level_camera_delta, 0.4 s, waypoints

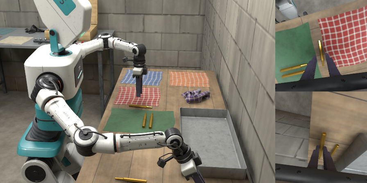R 254 845 978, 50 87 -2, 3 0 100, 15. L 9 784 1724, 0 100 0, 21 0 98, 34. Base. Camera 876, 0 41 91, 100 0 0

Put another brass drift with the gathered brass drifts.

R465440519500494500485 L500500500 B500500500
